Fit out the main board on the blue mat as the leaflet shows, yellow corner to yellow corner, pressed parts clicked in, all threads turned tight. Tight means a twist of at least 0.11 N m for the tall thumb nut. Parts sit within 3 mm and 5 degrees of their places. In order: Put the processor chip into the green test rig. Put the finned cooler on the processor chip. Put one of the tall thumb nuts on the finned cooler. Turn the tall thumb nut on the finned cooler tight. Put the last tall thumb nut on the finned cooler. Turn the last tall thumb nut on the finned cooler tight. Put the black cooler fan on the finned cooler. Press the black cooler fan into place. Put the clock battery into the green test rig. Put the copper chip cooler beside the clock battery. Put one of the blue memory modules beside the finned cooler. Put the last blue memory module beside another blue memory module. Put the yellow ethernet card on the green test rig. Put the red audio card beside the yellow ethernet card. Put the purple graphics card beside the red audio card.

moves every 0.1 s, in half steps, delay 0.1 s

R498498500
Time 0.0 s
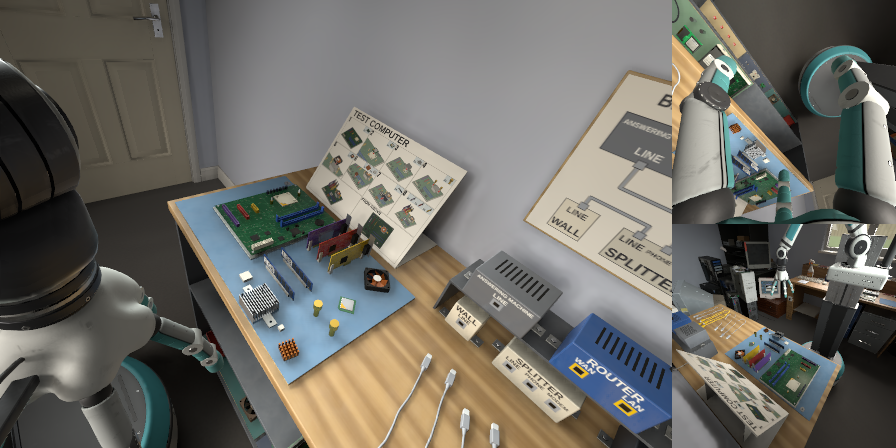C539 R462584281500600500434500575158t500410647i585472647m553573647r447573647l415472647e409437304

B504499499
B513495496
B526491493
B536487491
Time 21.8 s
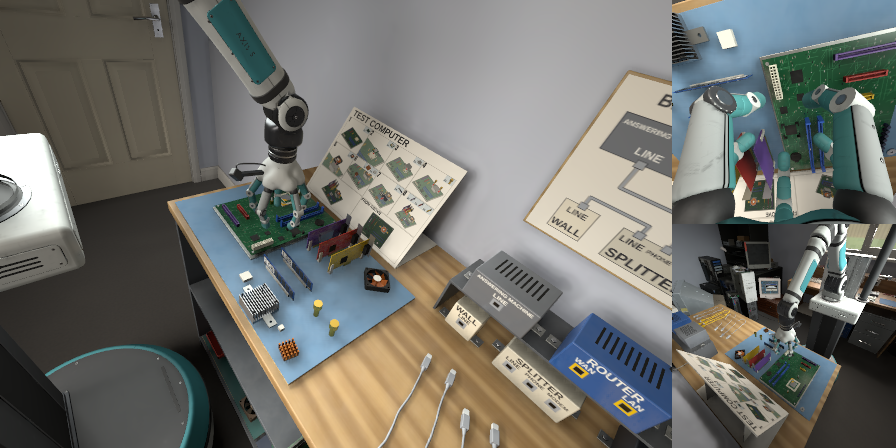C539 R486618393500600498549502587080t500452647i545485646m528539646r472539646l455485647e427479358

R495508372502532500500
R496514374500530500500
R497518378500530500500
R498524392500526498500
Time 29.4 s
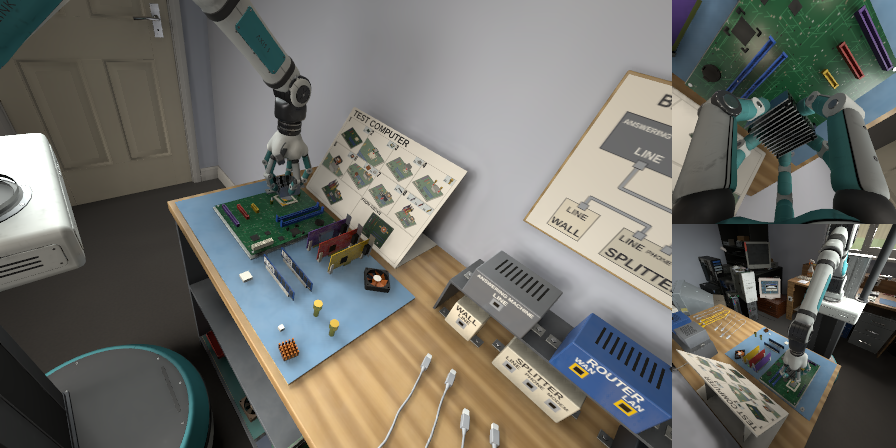C539 R486622442500600498443502582059t500460646i536488646m520530645r480530646l466488646e431496384

R501530522502488500500
R501518504m498480494r503480493
R502506498
hold
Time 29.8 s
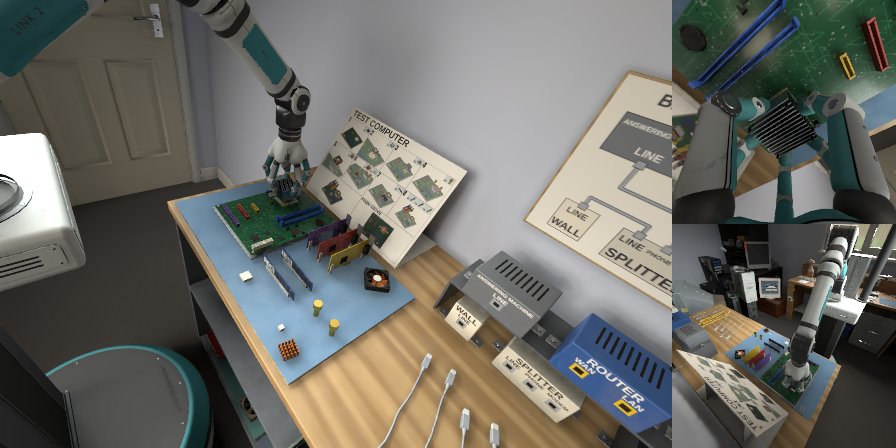C539 R486626445500600499438501579059t500460646i536488646m520530646r480530646l466488646e433500387

R500496498502500500500
Rm499480493r502480493
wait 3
Ri477508490r501479493
R501496496
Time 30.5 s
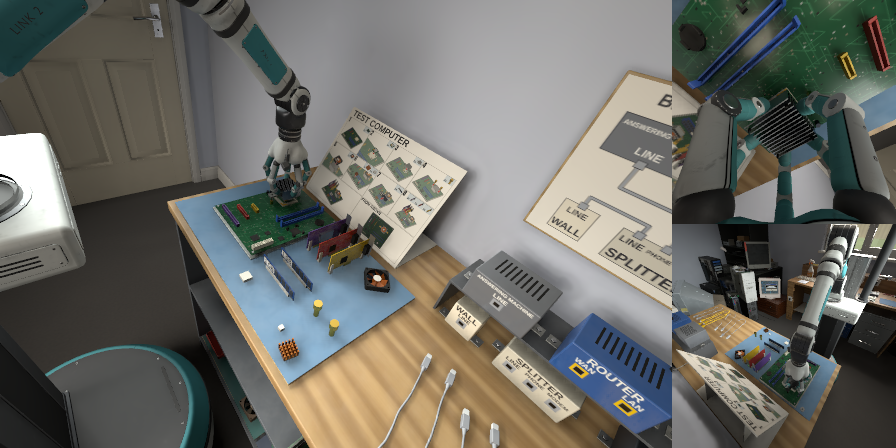C539 R486626445501600499438501579059t500460646i536488646m521529646r480530646l466488646e433499386

hold
hold
Rt500519493m500480493r500480493
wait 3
R498498498
R498500500
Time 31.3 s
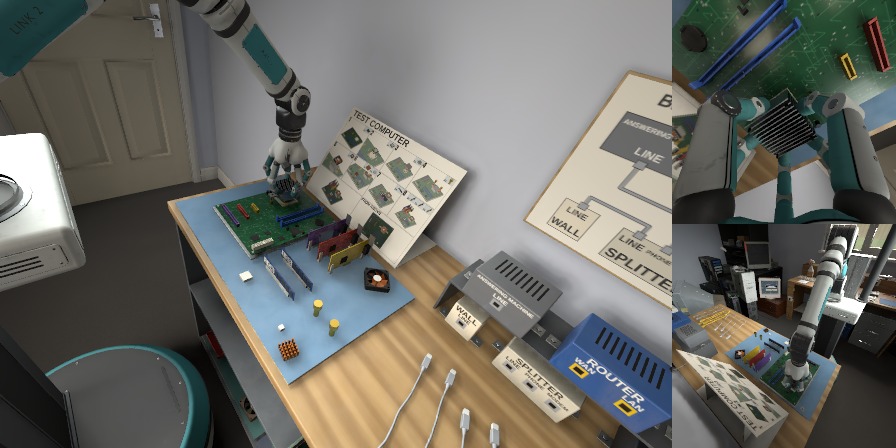C539 R486626445501600499438501579059t500460646i536488646m521529646r479530646l466488646e433499386

R498506498
R500508498
R500508498m500481494l524505490
R500508498
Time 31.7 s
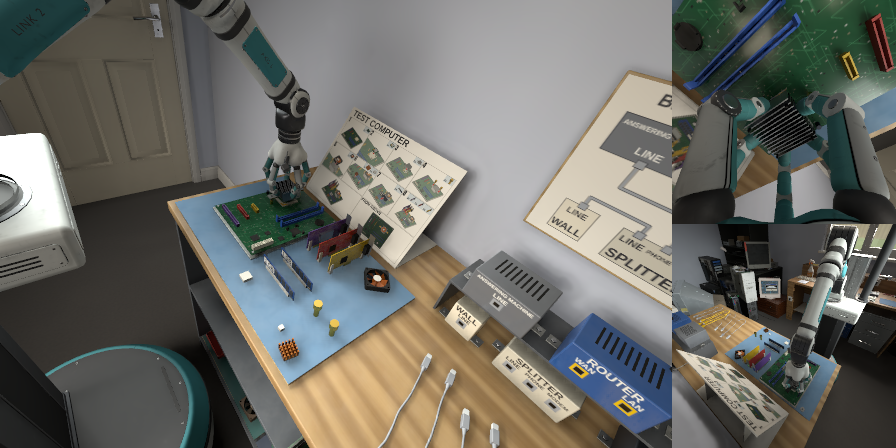C539 R486628445501600499438501579059t500460646i536488646m521529646r479530646l466488646e433500387

R499510496
R499508496
R500506498
R500502498
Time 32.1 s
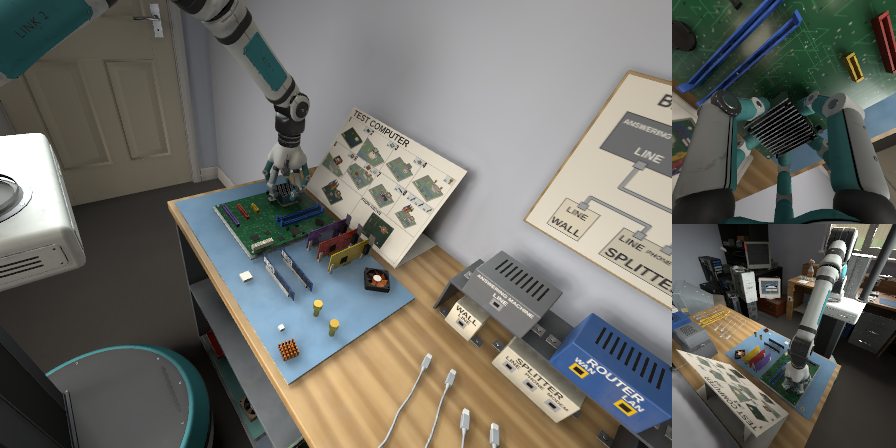C539 R486631445501600499438501579059t500460646i536488646m520529646r479529646l466488646e434501388

R500500498
Ri477507491r500481494
hold
Rt500517494i479506492m497485495r503484495l521505492
Rt500508498i490503497m499493498r501493498l510502497
Rt500499500i500501500m501500500r499500500l500500501
Ri501500500m501500500l499500500
Rm501500500r499500500
Rt500500499i500500499m501500500r499500500l500500499
Rt500499500i501499500m502501500r498501500l499499500
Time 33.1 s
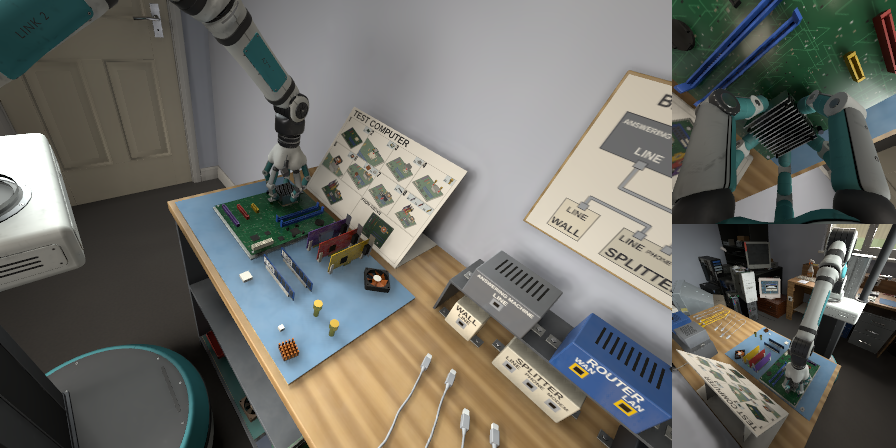C539 R486631445501600499438501579064t500457646i538487646m522532646r478532646l463487647e434502388

Rt500497500i503499500m503503500r497503500l497499500
Rt500496500m503503500r497503500l497498500
Rt500498500m502502500l498499500
Rt500501500i502500500m502502500r498502500l496499500
hold
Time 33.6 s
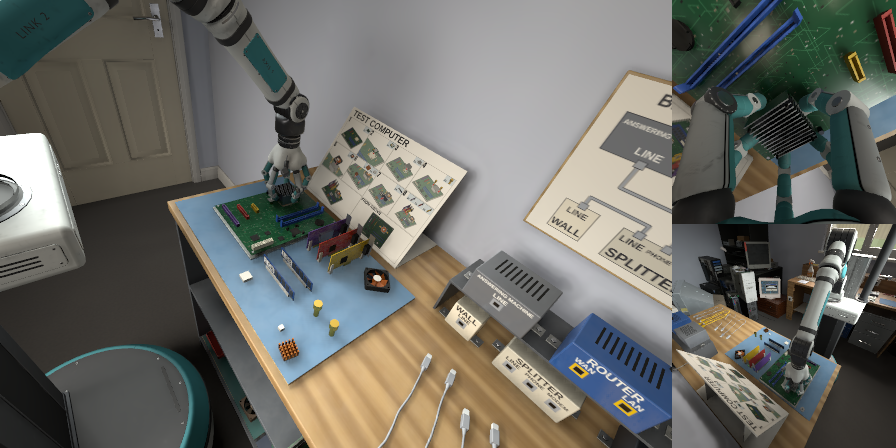C539 R486631445501600499438501579070t500454646i540486646m524534646r475534646l460486647e434502388

Rm502502500
Ri501500500
hold
Rl501501499
R500486498t500504500i497501500m498497500r502497500l505502499
R501470496t500507500i493502501m496494501r504495501l508503500
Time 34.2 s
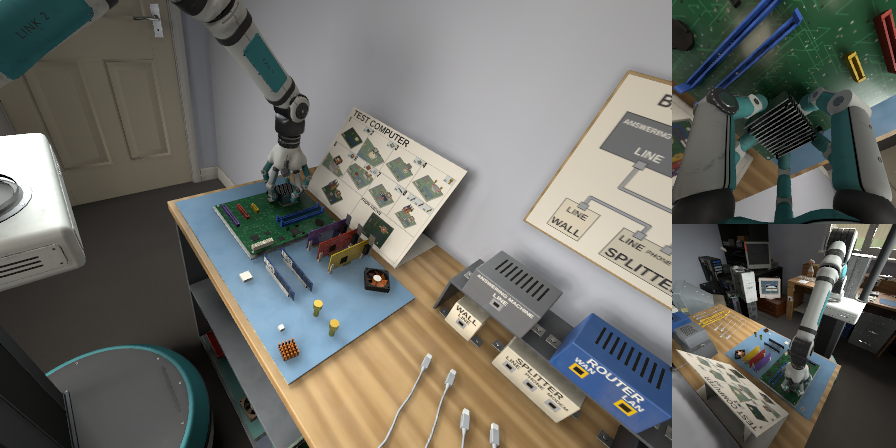C539 R486631445501600499438501579072t500456647i542486646m526536646r475535646l458486647e433501388

R503444487t500510500i490503500m494492500r506492500l510504500
R505422474t500499500i489504500m494491500r504494500l511504500
R514408450i489504500m493490500r498502500l511504500
R522408422i489504500m494491500l511504500
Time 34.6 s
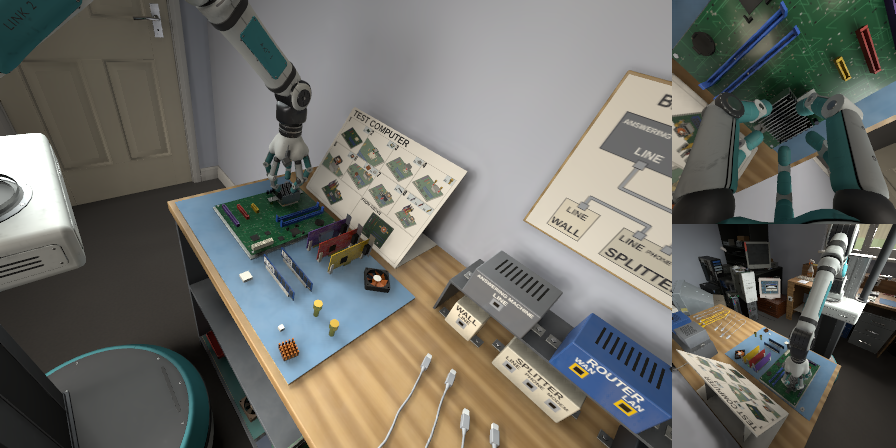C539 R487618442501600500438501579056t500462647i532490647m520528646r480529646l469490646e430492381

R529418398i490503500m494491500l506502500
R533434385t500508498i495501497m498497497r506491497l504501497
R535450376t500501500i502499500m502502500r501498500l498499500
R536464370t500503500i498501500m499499500r502498500l503501500
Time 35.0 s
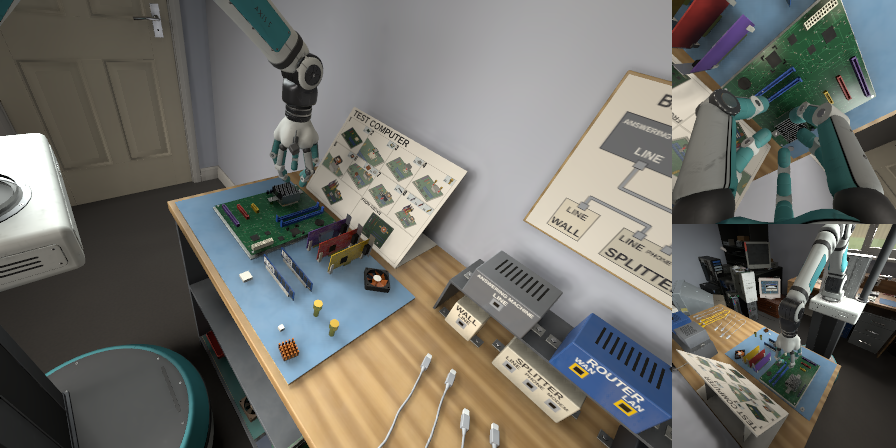C539 R494602420501600500438500579050t500461646i522493646m514519645r479529646l477493645e426482365

R537476367t500503501m499499502r501499502l501501502
R537488367t500508501r504495501l503501501
R537498367t500510500m498497500r506492500l502501500
R537510367t500511500r507490500
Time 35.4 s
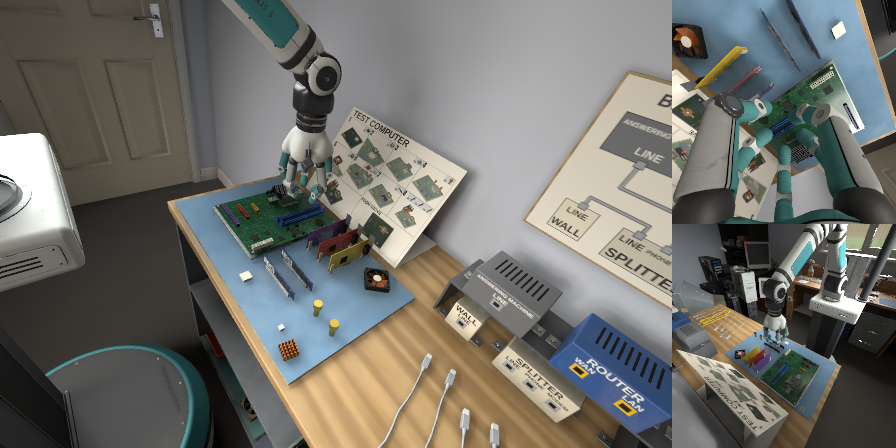C539 R502598393501600500438500579044t500466647i521493646m514519647r481527647l478493647e426478354

R538522369t500506500r504495500
R536534372500498500500t500505500r503495500
R533550378t500502499i498501499m498498499r502497498l503501499
R530568389498500500500t500508496i489503495m493491495r507490494l512503494
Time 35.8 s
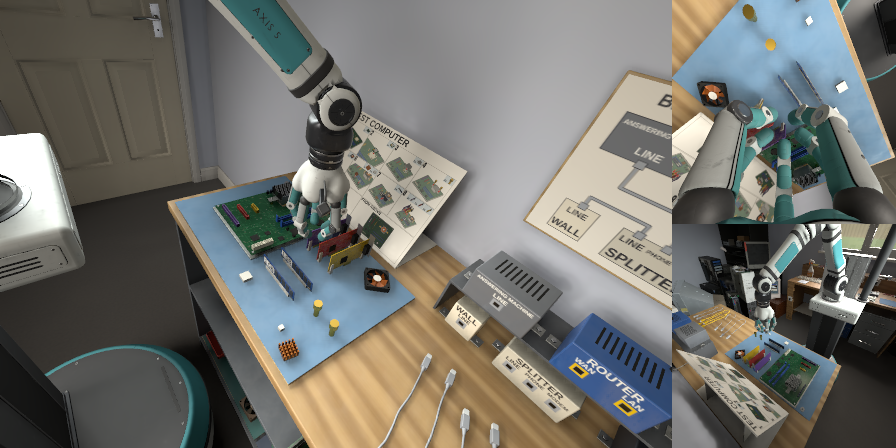C539 R511605362500600501438499578030t500475647i520494646m513517646r486519647l479494647e432480345

R524582413t500502500i501500500m500500501r501499500l500499500
R518588439t500502499i498501499m499498499r502497499l503501499
R509574465t500506498i493502496m496494496r505493496l507503496
R501552485t500500501i504499502m502503501r498502501l496499502
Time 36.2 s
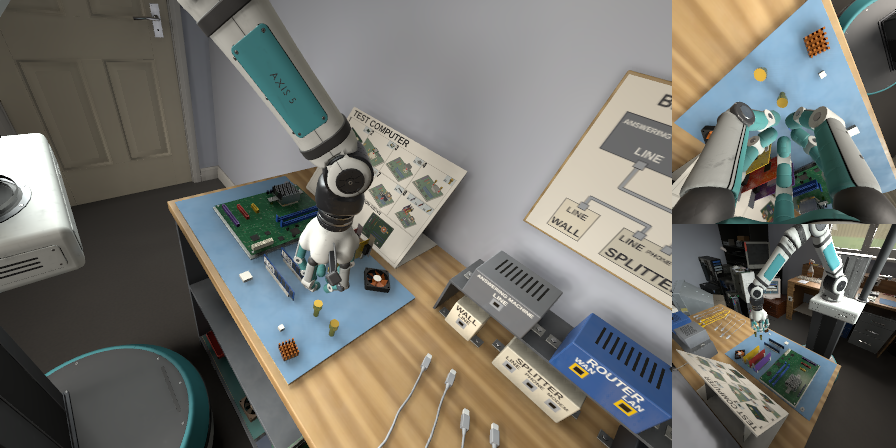C539 R515623348499600500438499578019t500480645i516495644m510513644r490514644l485495644e444488341

R500526498t500501500i499500500m499499500r501499500l501500500
R498510500t500496503i508497504m505507504r496506504l492497504
Rt500498501m503504502
hold
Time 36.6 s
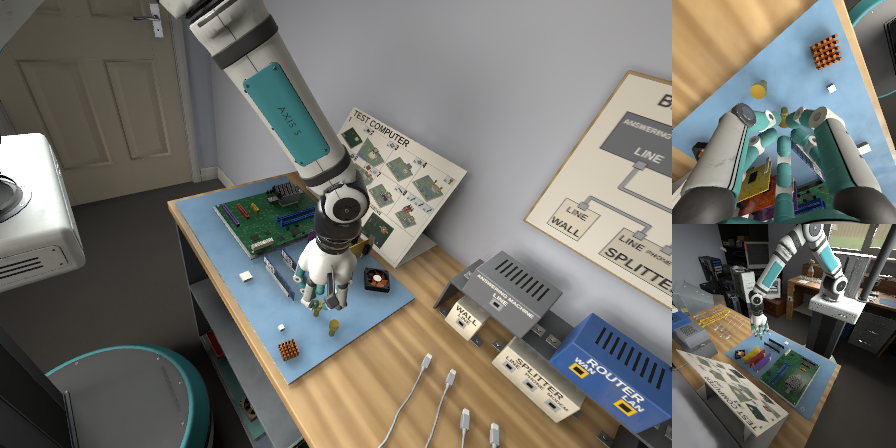C539 R515626348500600500438500578022t500479646i517494645m511515646r489515645l483494645e446489341

hold
Rr499501500
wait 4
R496498501
hold
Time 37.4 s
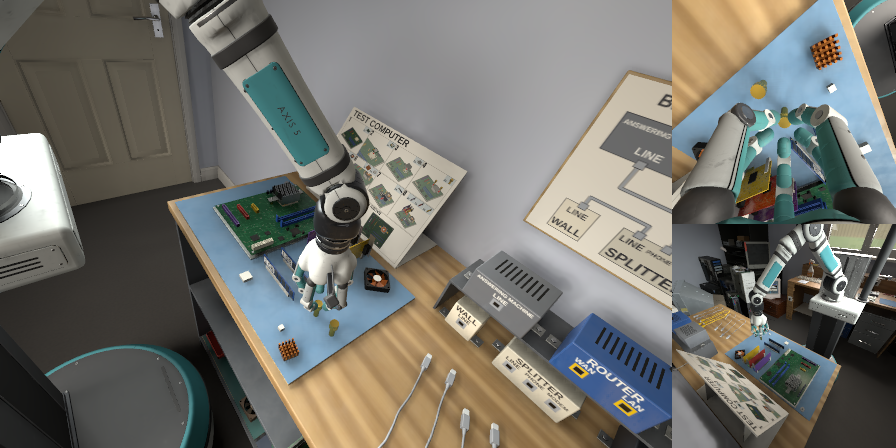C539 R515626348500600500438500578027t500479646i521493647m513517646r487517646l480493647e446489341

hold
hold
R498506500
R498516500
R498522500
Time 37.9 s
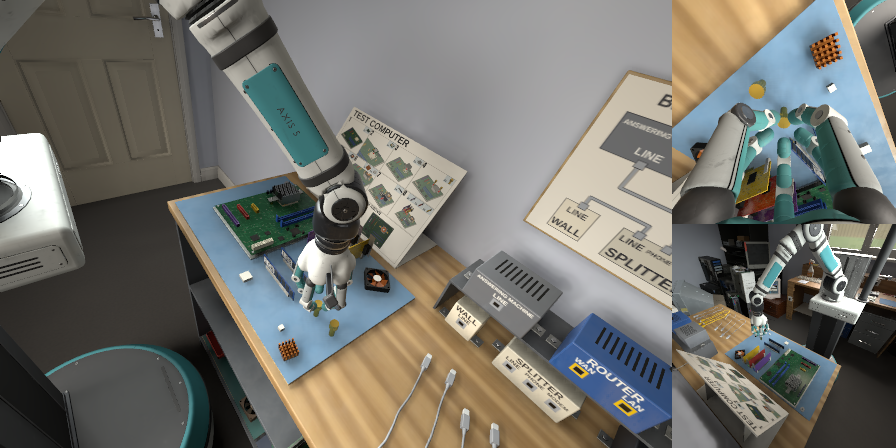C539 R515628348500600500438500578027t500479646i521493647m513517646r487517646l480493647e447490341

R498524500
R498520500
R498514498
hold
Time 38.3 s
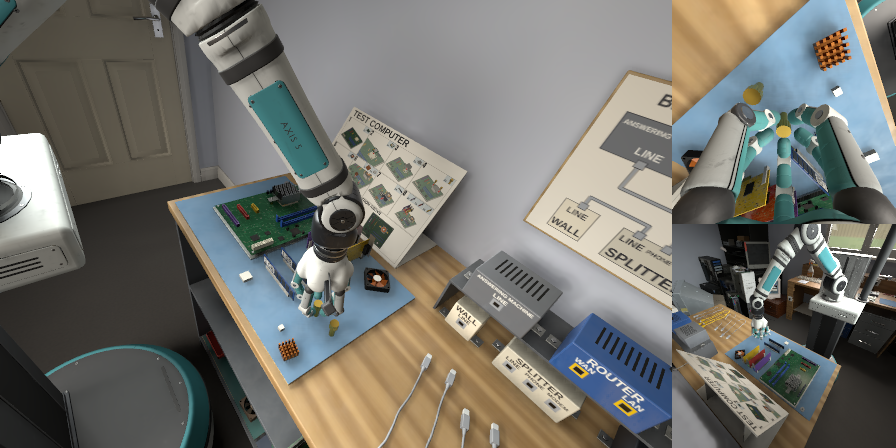C539 R515633348500600500438500578027t500479646i521493647m513517646r487517646l480493647e449493342

hold
hold
Rt500503500i497501500m498497500r502497500l503501500
Rt500504500i495502500m497496500r503496500l505502500
Rt500504500
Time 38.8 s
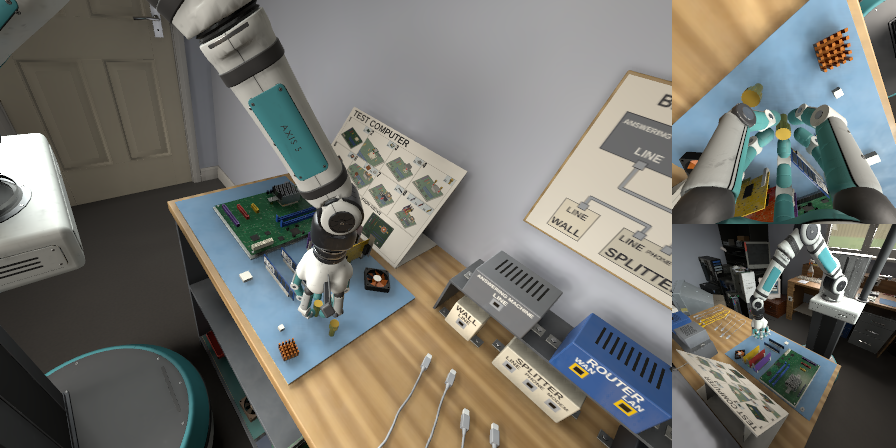C539 R515633348500600500438500578023t500481646i519494647m511516647r489516647l482494647e449493341

Rt500504500i495502500m497496500r503496500l505502500
Rt500504500i495502500m497496500r503496500l505502500
Rt500504500i495502500m497496500r503496500l505502500
Rt500501499i497501498m498498498r502498498l503501498
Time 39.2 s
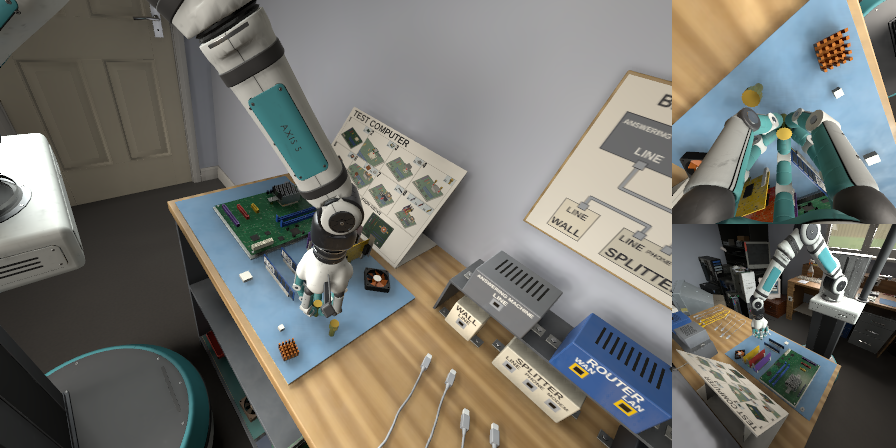C539 R515633348500600500438500578015t500484647i515495648m509513648r491513648l485495648e449493341

Rt500504497i492502495m495494495r504494495l508502495
Rt500507495i488504492m493490492r507490492l512504492
Rt500508495i487504492m492490493l513504492
Ri488504493r507491494
Rt500507496m493491494
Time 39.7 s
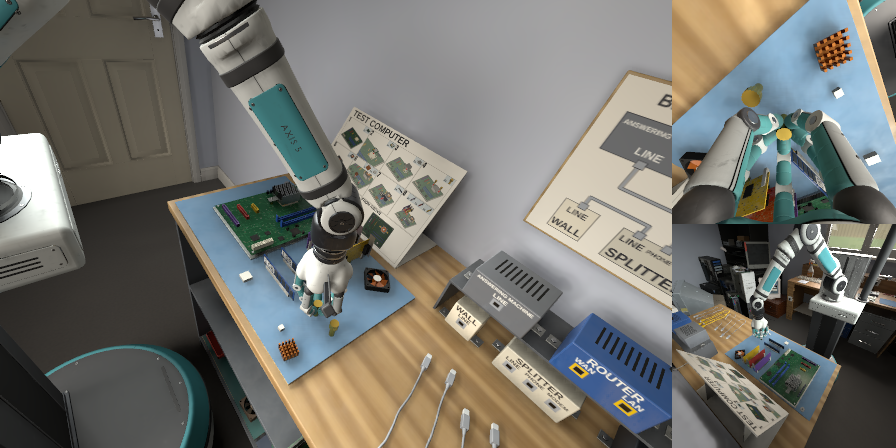C539 R515633348500600500438500578013t500485646i514496646m509512646r491512646l486496647e449493341

hold
hold
R500484500
R498468502
R491460514502492500500
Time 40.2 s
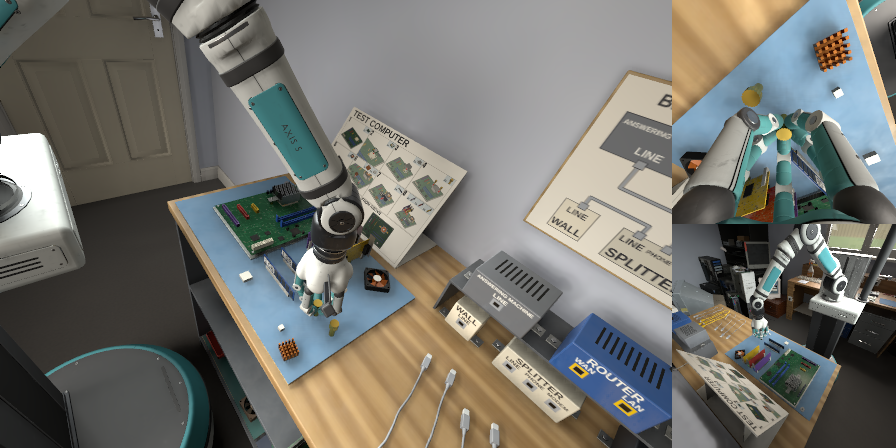C539 R515631348500600500438500578013t500485646i514496646m509512646r491512646l486496646e447491341

R483458534502482500500
R472460563500468500500
R462462590500456500500
R453468608500448500500
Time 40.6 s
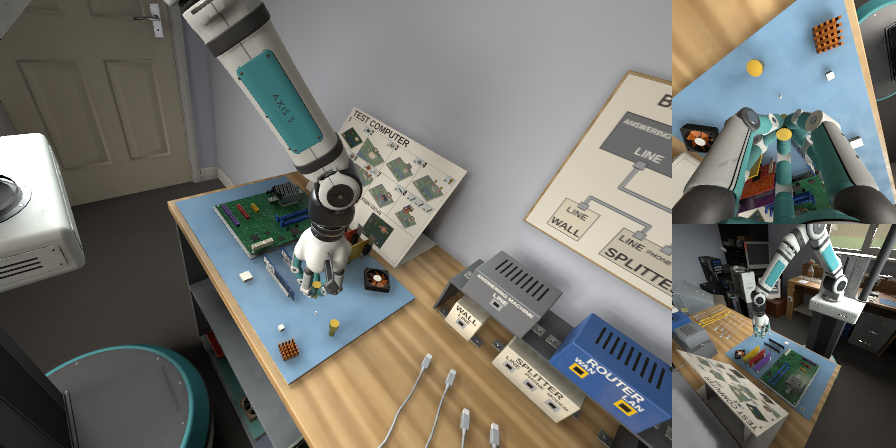C539 R511623358500600500425500566013t500485646i514496646m509512646r491512646l486496646e440485346

R451472617500442500500
R448478619500440502500
R450482619500440502500
R449486617500440502500
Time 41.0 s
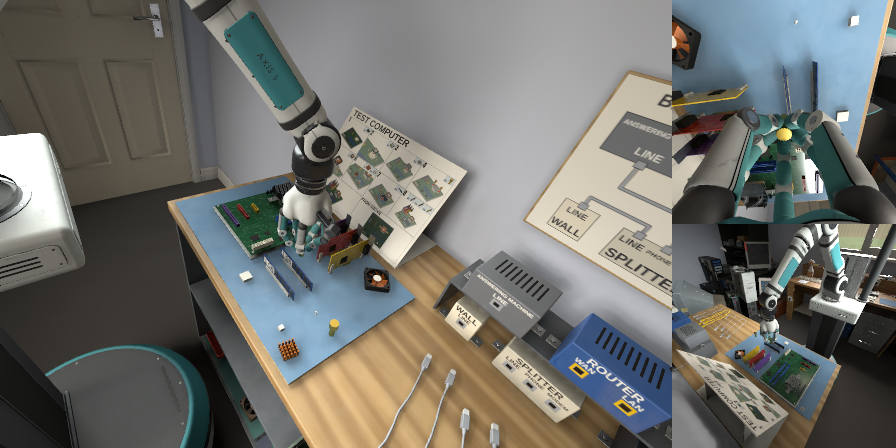C539 R500617383500600500404500529013t500485645i514496646m509512646r491512646l486496646e433483356

R450490619502440502500
R450494619502440502500
R450498619502442502500
R450502619502442500500
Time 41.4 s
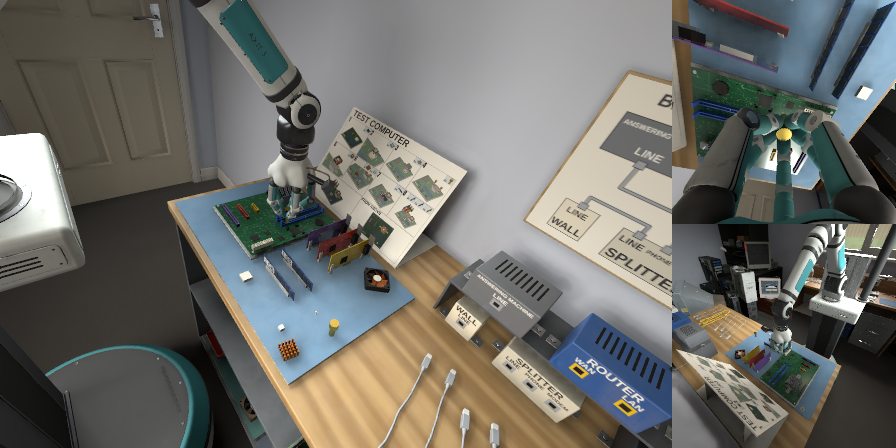C539 R489616409499600499401499485013t500485645i514496646m509512646r491512646l486496646e429484367

R451508615502442500500
R457516597500450502500
R467522576500460502500
R479524547502476500500
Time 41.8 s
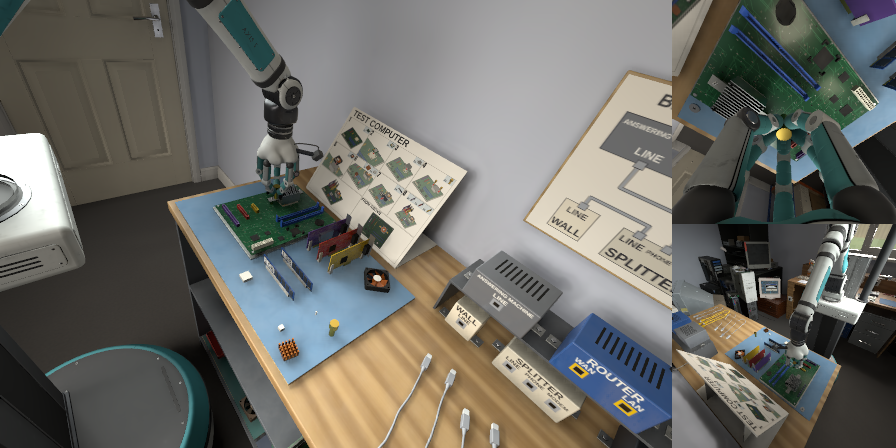C539 R479619432499600498414499448013t500485645i514496646m509512646r491512646l486496646e427489378

R489520523502488500500t500507497i488503493r508492494
R495512507
hold
R502498498502500500500
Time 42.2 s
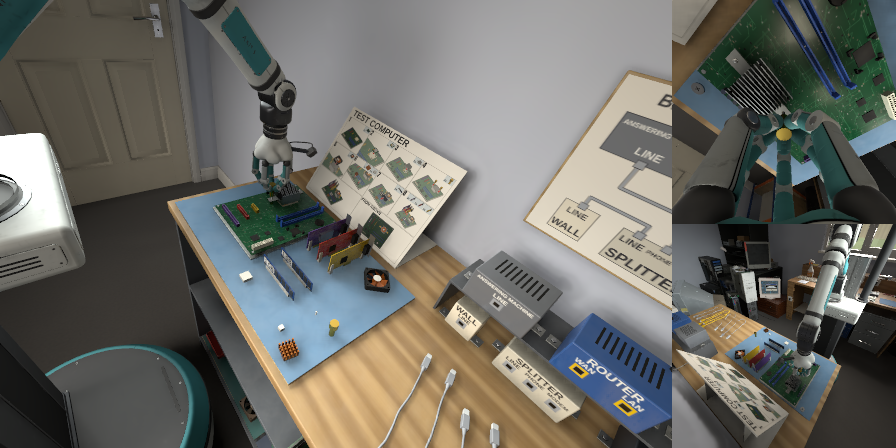C539 R477623437500600499419499441013t500485646i514495646m509512646r491512646l486496646e427491381

hold
hold
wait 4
R501498496
hold
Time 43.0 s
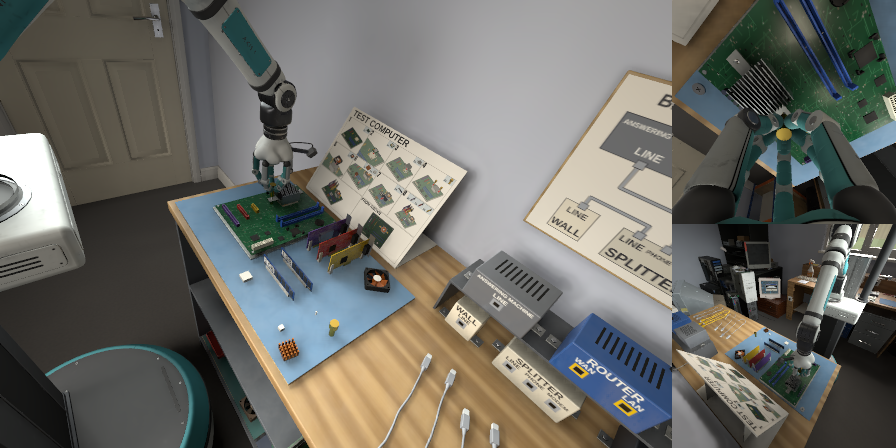C539 R477623437500600499419499441013t500485646i514495646m509512646r491512646l486496646e427491381

hold
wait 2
R499500496
R499504496
R499508496
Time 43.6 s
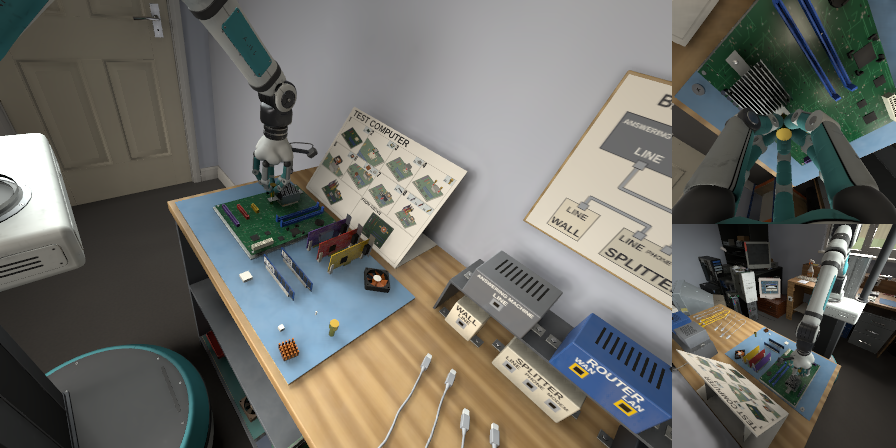C539 R478623437500600499419499441013t500485646i514495646m509512646r491512646l486496646e428491381

R500508498
R500506498
R499504496
R499502496
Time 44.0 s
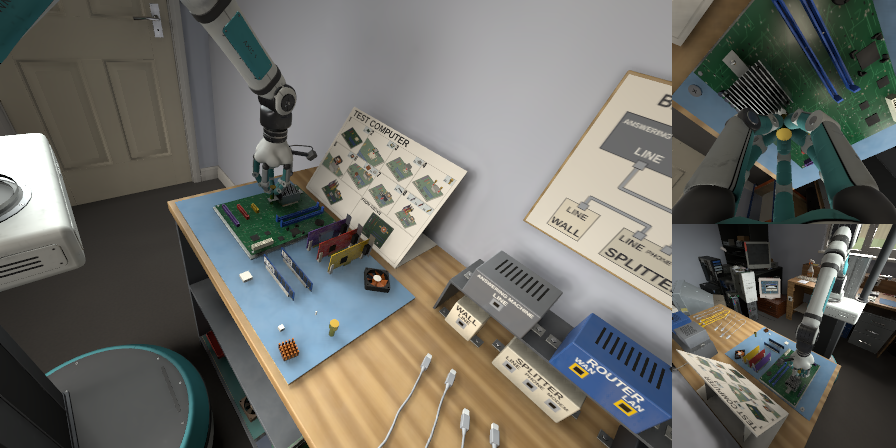C539 R477625437500600499419499441013t500485646i514495646m509512646r491512646l486496647e428492382

R501500496
hold
hold
R501500496500522500500t500511494i483504490m490487490r510487491l518505488
R501500496502548500500t500512493i482505488m489485489r511486489l520506487
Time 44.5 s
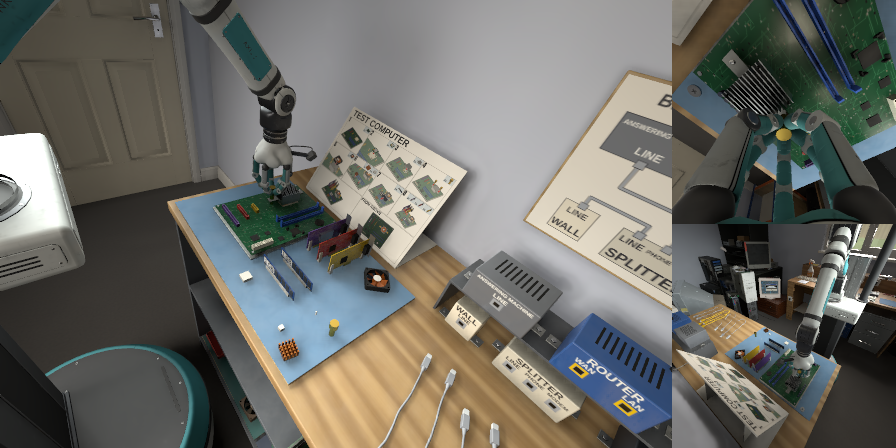C539 R477625437500600500413500450013t500486646i513496646m508512646r491512646l486496646e428492382

R501500496502576500500r511485489
R501498496500596500500i482505488l520505487
R501498496500608500500
R501498496500610500500
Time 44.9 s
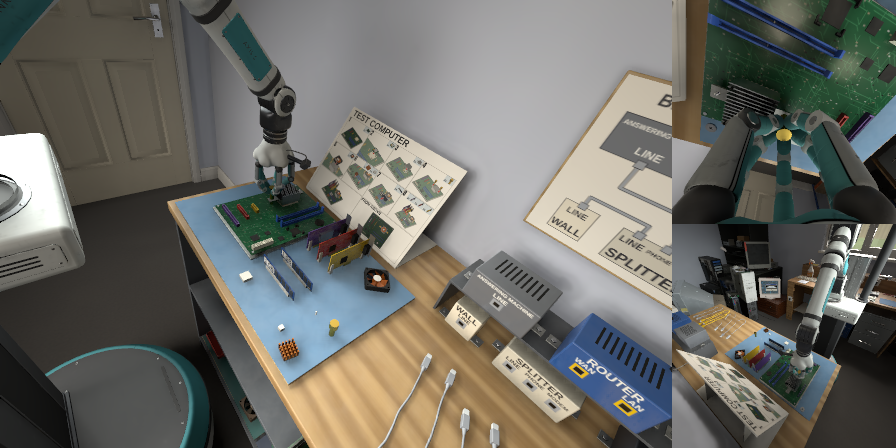C539 R477625437500600500400500508013t500486645i513496646m508512646r491512646l486496646e428492381

R501498496500610500500m488485489
R501498496500610500500
R501498496500608500500
R501498496500608500500
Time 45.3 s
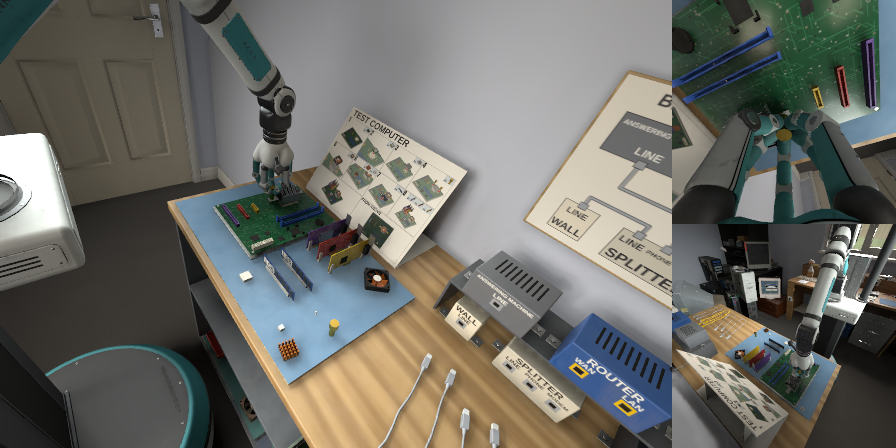C539 R477625437500600500443500582013t500486645i513496646m509512646r491512646l486496646e428492381

R501498496500610500500
R502498498500610500500
R502498498500610500500
R501498496500610500500
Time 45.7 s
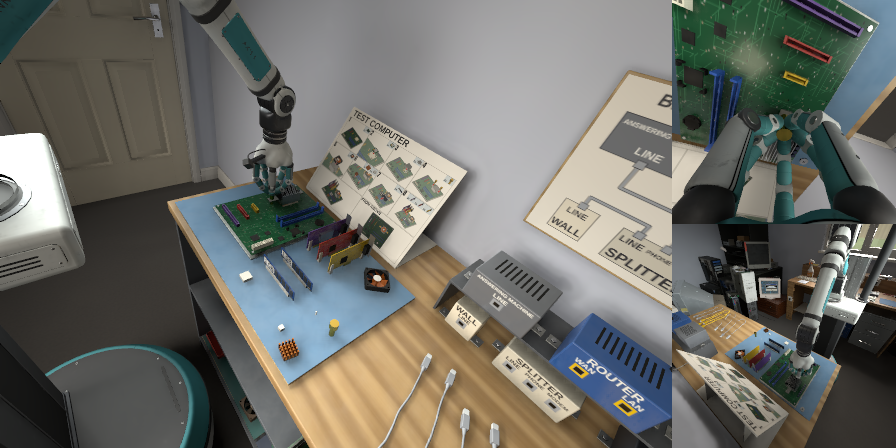C539 R477625437500600500510500599013t500486645i514496646m509512646r492512646l487496646e428492381

R501498496500610500500
R501498496500608500500
R501498496500608500500
R501498496500610500500
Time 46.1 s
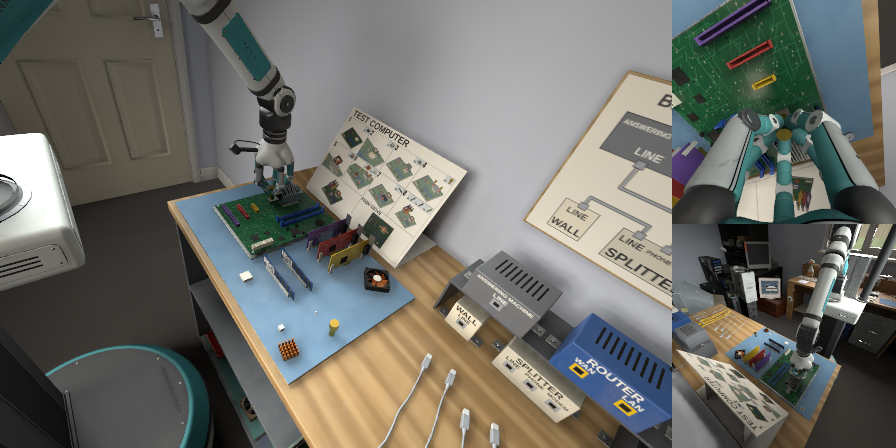C539 R477625437500600500578500563013t500486646i514496646m509512646r492512646l487496646e428492381

R501498496500610500500
R501498496500610500500
R501498496500610500500
R501498496500610500500
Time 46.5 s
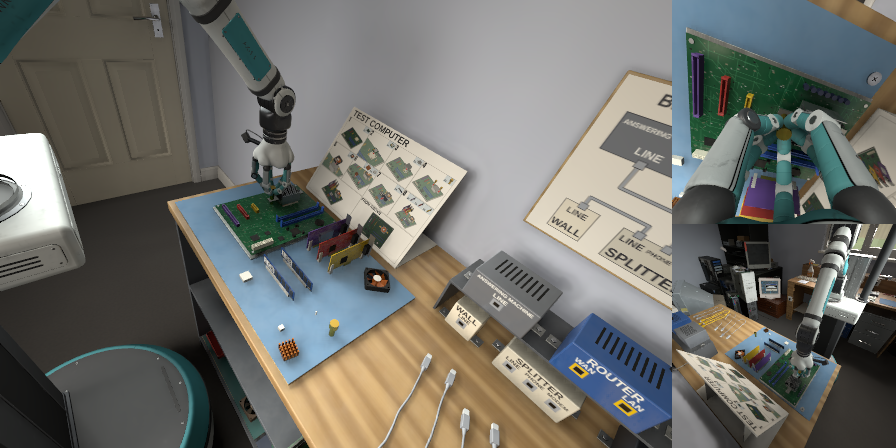C539 R477625437500600500597500478012t500485646i514495646m509511646r492511646l487496646e428492382

R501498496500610500500i482507488m487487489r510486490l520505487
R501498496500610500500
R501498496500608500500
R501498496500608500500
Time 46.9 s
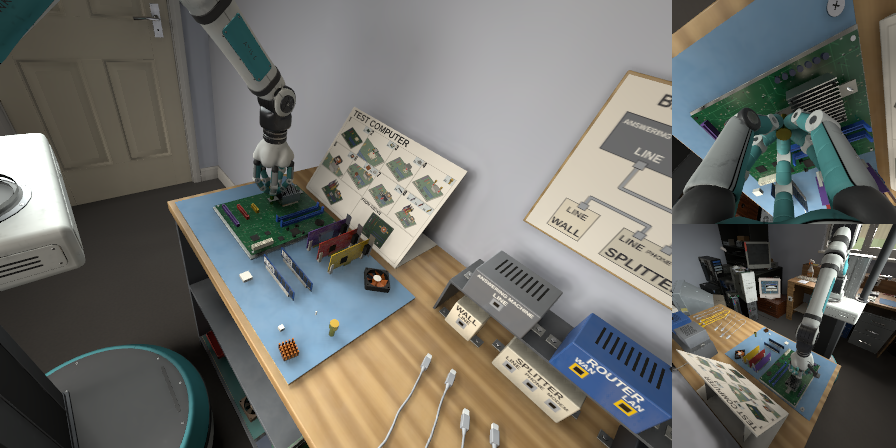C539 R477625437500600500552500415013t500485646i514495646m508511646r491511646l487495646e428492382

R501498496500610500500
R501498496500610500500
R501498496500610500500
R501498496500610500500
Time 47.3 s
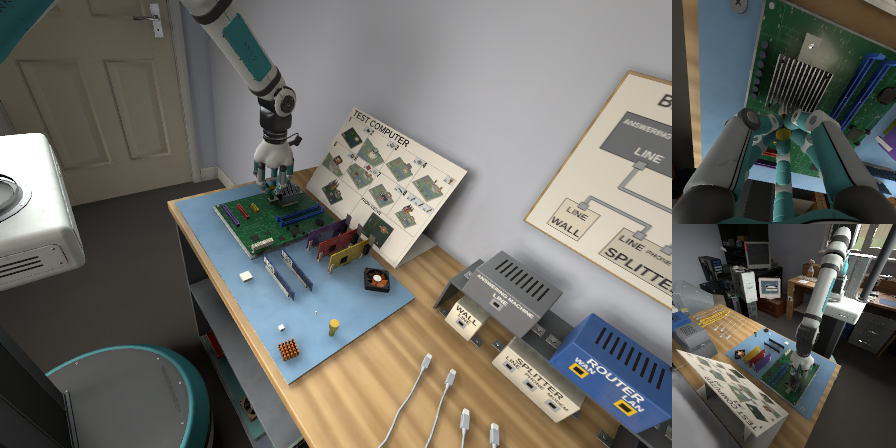C539 R477625437500600500485500401013t500485646i513496646m508511646r491511646l486495646e428492381

R501498496500590500500
R501498496500548500500
hold
Ri483506489r512486489
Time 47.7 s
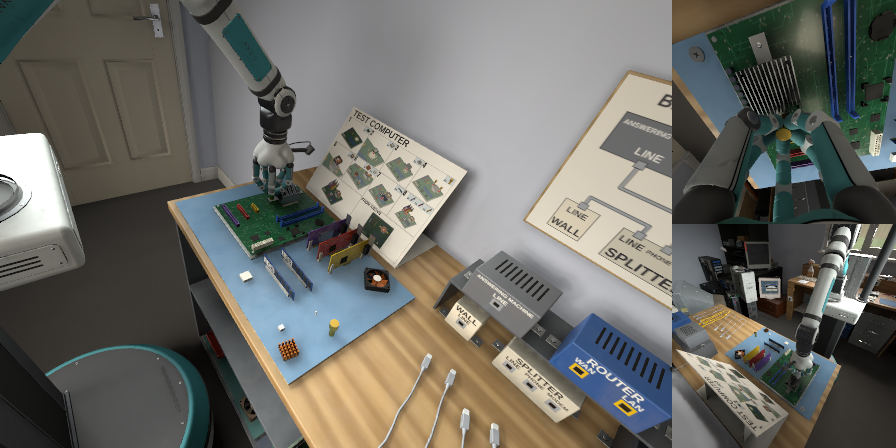C539 R477625437500600500447500415013t500485646i513496646m508512646r491511646l486495646e428492381

hold
Rt500507497i490503495m493492495r507492495l512503494
R501496496500496500500t500501500i499500500m499499500r501499500l501500500
R501496496500490500500t500499500i501500500m500501500r499500500l499500500
R501498496500482500500r500500499
R500498498500460500500t500499499i501500499m501501499r500501499l500500499
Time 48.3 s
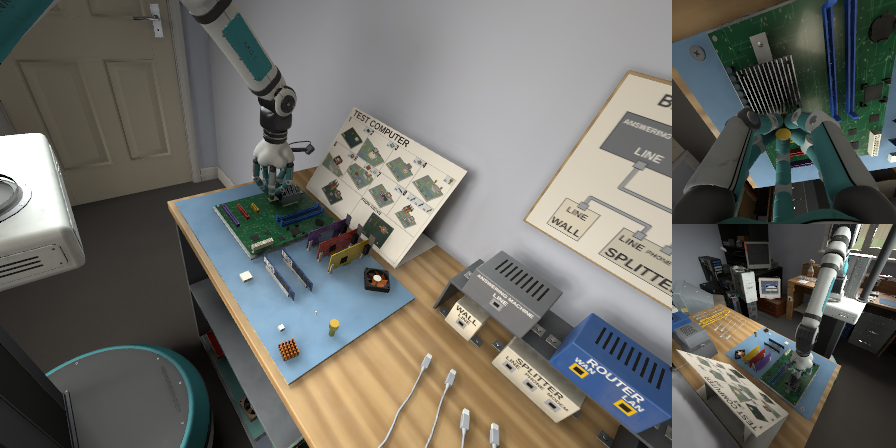C539 R478625437499600500451500413016t500484647i515495647m508513647r489512647l484495647e428492381

R500498498500428500500l500500499
R500498498500404500500t500498500i502499500m502501500r500502500l499500499
R499498496500394500500t500499500r500501500
R499498496500392500500
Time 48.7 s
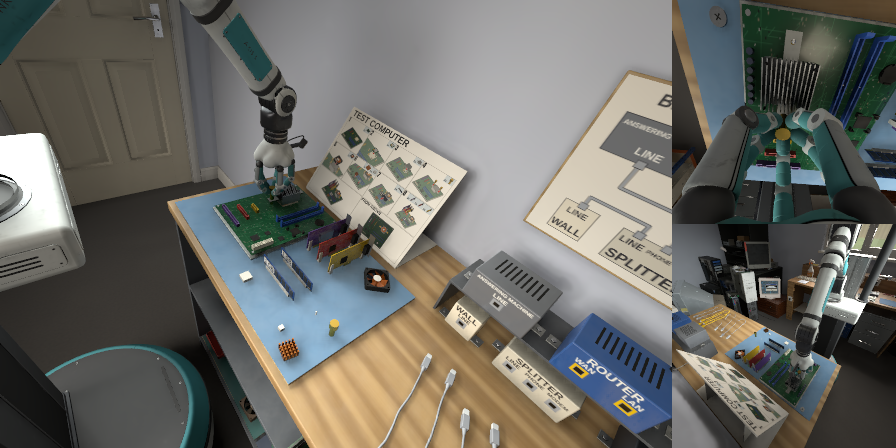C539 R478625437499600500504500400018t500482646i516495646m510514646r489514646l483494646e428492382

R500498498500392500500
R500498498500392500500
R500498498502392500500
R500498498502392500500m500501500r500501500l499500500
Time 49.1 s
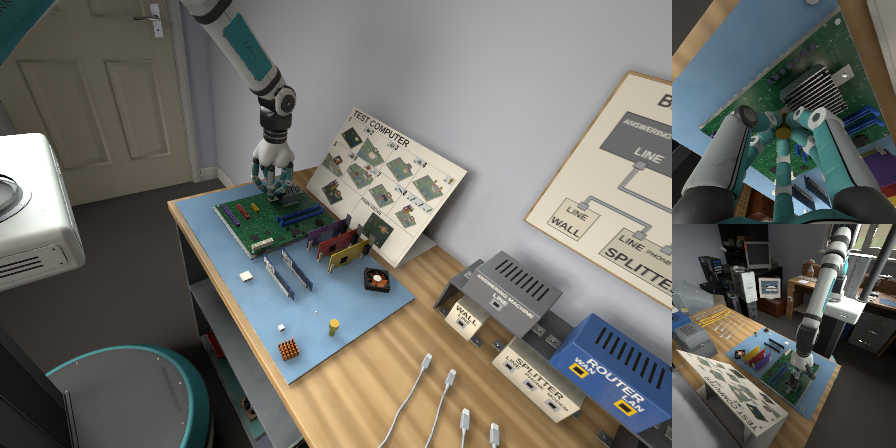C539 R478625436500600499575499434019t500482646i517495646m510514646r489514646l483494646e428492382

R499498496500394500500i501500500m501501500
R500498498500394500500t500499500
R500498498500392500500m501501500r499501500
R502498498500392500500
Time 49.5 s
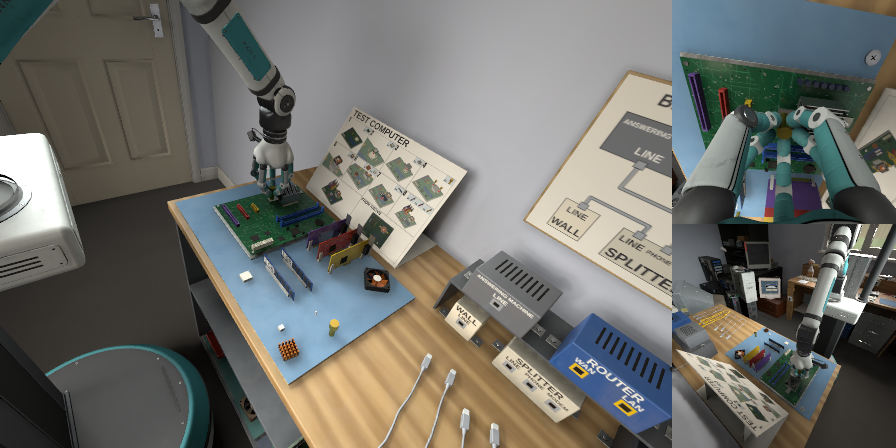C539 R478625437500600500599500516021t500481646i518495646m511515646r489515646l482494646e428492381

R499498496500392500500i501499500
R499498496500392500500
R500498498500392500500
R500498498500392500500
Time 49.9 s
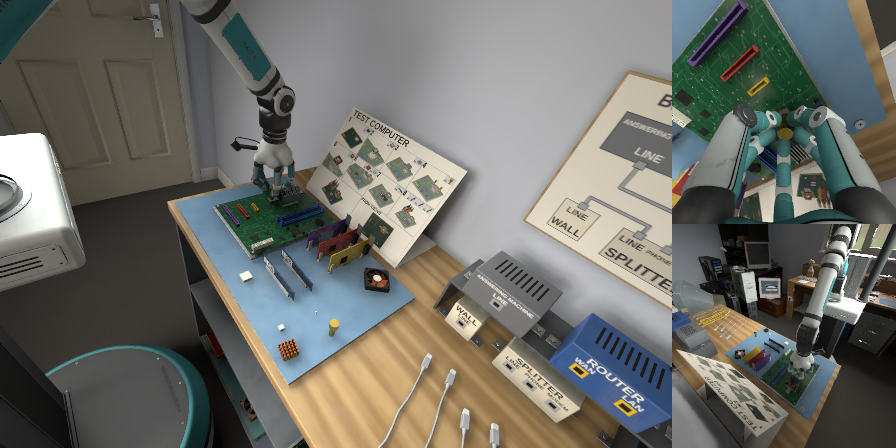C539 R477625436500600500565500576022t500481646i518494646m511515646r488515646l482494646e428492381

R500498498500394500500
R500498498500394500500
R500498498500392500500
R500498498500392500500
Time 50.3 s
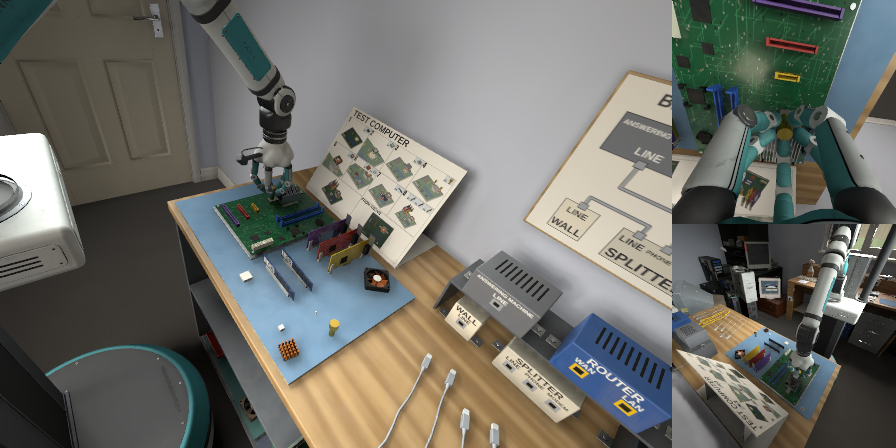C539 R478625437500600500492500600022t500481646i519494646m511515646r488515646l482494646e428492381

R500498498500392500500
R499498496500392500500
R499498496500392500500
R502498498500394500500
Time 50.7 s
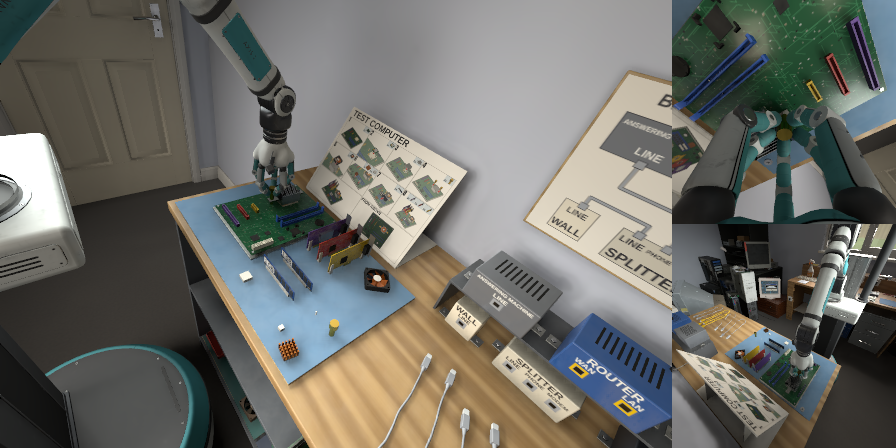C539 R477625436500600500417500556022t500481646i519494646m511515646r488515646l482494646e428492381

R502498498500394500500
R500498498500392500500
R500498498502392500500
R500498498502392500500
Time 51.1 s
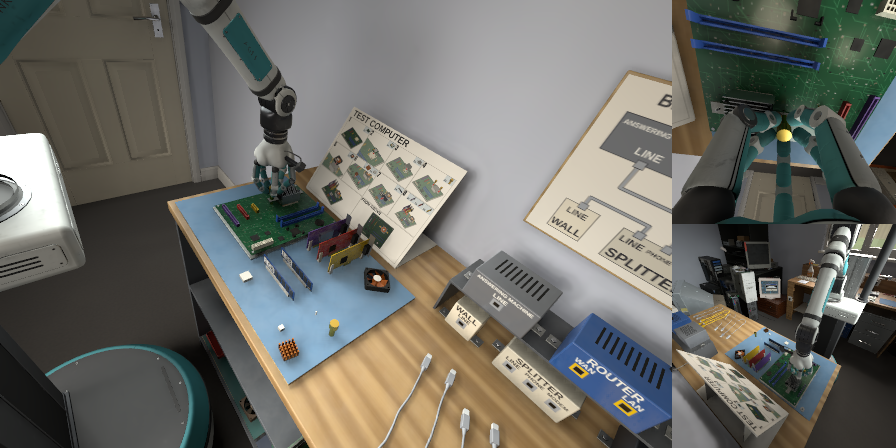C539 R478625437500600500400500490022t500481646i519494646m511515646r488515646l482494646e428492381

R499498496500400500500
R499498496500436500500
R500498498500476500500
hold
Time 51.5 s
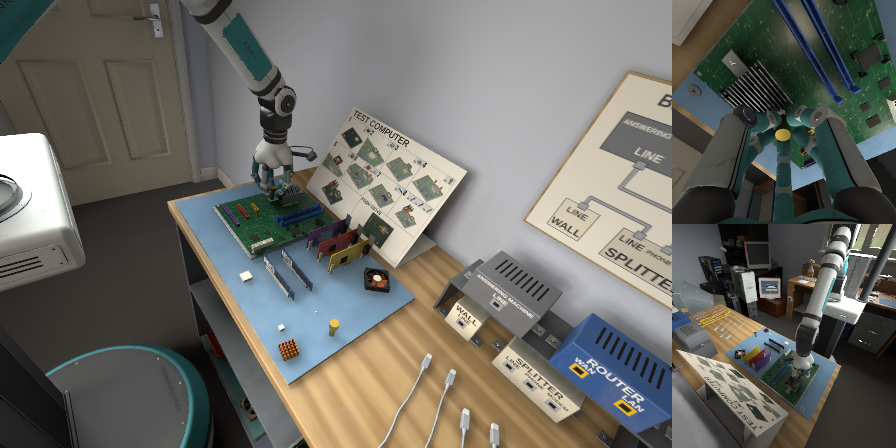C539 R478625436500600500422500437022t500481646i519494646m511515646r488515646l482494646e428492381

hold
R500498498500504500500i499501500r501499500l501500500
R500498498502506500500t500504500i496502500m498497500r503497500l504501500
R497498497502510500500
